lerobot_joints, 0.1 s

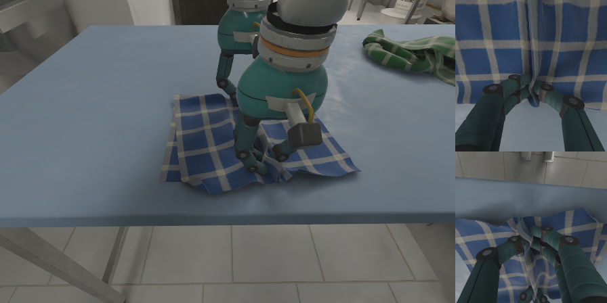R joints 81 38 -88 104 74 -71 -13, 396 -51 818, 5 4 -100, -13 99 3, 0, tips 0 -10 145, 12 4 146, -12 3 147. L joints 82 3 -62 30 70 -82 -42, 550 -32 819, -2 -1 -100, -12 99 -1, 0, tips 0 9 145, 12 -5 147, -12 -6 147. Torso joints 489. Base. Head 0 46. Camera 188 0 1048, 70 0 -72, 0 -100 0
{"right_j1.pos": 80.7, "right_j2.pos": 38.5, "right_j3.pos": -87.5, "right_j4.pos": 103.8, "right_j5.pos": 74.3, "right_j6.pos": -70.9, "right_j7.pos": -12.9, "right_grip.pos": 0, "right_thumb_x.pos": 0.0, "right_thumb_y.pos": -10.0, "right_thumb_z.pos": 144.6, "right_index_x.pos": 11.5, "right_index_y.pos": 3.9, "right_index_z.pos": 145.7, "right_middle_x.pos": -11.5, "right_middle_y.pos": 3.4, "right_middle_z.pos": 147.5, "left_j1.pos": 82.0, "left_j2.pos": 2.7, "left_j3.pos": -61.8, "left_j4.pos": 30.1, "left_j5.pos": 70.0, "left_j6.pos": -82.0, "left_j7.pos": -41.7, "left_grip.pos": 0, "left_thumb_x.pos": 0.0, "left_thumb_y.pos": 9.2, "left_thumb_z.pos": 145.4, "left_index_x.pos": 11.5, "left_index_y.pos": -5.3, "left_index_z.pos": 146.8, "left_middle_x.pos": -11.5, "left_middle_y.pos": -5.7, "left_middle_z.pos": 146.8, "t1.pos": 488.9, "forward.pos": 0.0, "left.pos": 0.0, "turn_left.pos": 0.0, "pan.pos": -0.1, "tilt.pos": 45.8}

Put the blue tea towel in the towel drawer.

{"right_j1.pos": 81.1, "right_j2.pos": 38.5, "right_j3.pos": -87.3, "right_j4.pos": 103.8, "right_j5.pos": 75.1, "right_j6.pos": -71.4, "right_j7.pos": -13.2, "right_grip.pos": 0, "right_thumb_x.pos": 0.0, "right_thumb_y.pos": 13.3, "right_thumb_z.pos": 131.5, "right_index_x.pos": 11.5, "right_index_y.pos": -13.0, "right_index_z.pos": 136.5, "right_middle_x.pos": -11.5, "right_middle_y.pos": -18.7, "right_middle_z.pos": 135.8, "left_j1.pos": 82.1, "left_j2.pos": 3.2, "left_j3.pos": -61.8, "left_j4.pos": 31.3, "left_j5.pos": 69.8, "left_j6.pos": -82.7, "left_j7.pos": -40.7, "left_grip.pos": 0, "left_thumb_x.pos": 0.0, "left_thumb_y.pos": -16.9, "left_thumb_z.pos": 130.6, "left_index_x.pos": 11.5, "left_index_y.pos": 15.7, "left_index_z.pos": 135.8, "left_middle_x.pos": -11.5, "left_middle_y.pos": 14.2, "left_middle_z.pos": 136.1, "t1.pos": 488.6, "forward.pos": 0.0, "left.pos": 0.0, "turn_left.pos": 0.0, "pan.pos": -0.1, "tilt.pos": 45.6}
